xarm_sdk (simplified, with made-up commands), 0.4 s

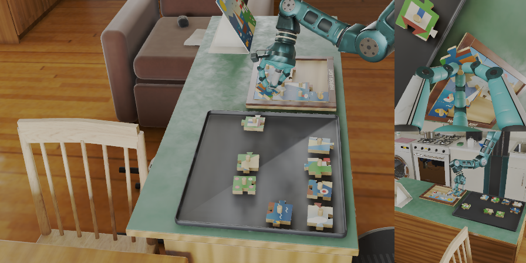R 460 -265 85, 25 -18 -95, -12 -98 15, 7, tips 0 -12 152, 11 6 151, -10 6 152. Base. Camera 618 1096 879, 5 -82 -57, -100 0 -7
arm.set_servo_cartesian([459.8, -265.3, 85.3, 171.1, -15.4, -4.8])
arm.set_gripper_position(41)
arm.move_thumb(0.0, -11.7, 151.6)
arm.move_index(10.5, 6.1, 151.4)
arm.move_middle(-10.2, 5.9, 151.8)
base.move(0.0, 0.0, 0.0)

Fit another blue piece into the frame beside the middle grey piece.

arm.set_servo_cartesian([498.5, -348.9, 88.2, 157.2, -3.1, 43.1])
arm.set_gripper_position(0)
arm.move_thumb(0.0, -4.5, 148.3)
arm.move_index(2.3, 1.2, 147.0)
arm.move_middle(-1.0, 0.5, 146.4)
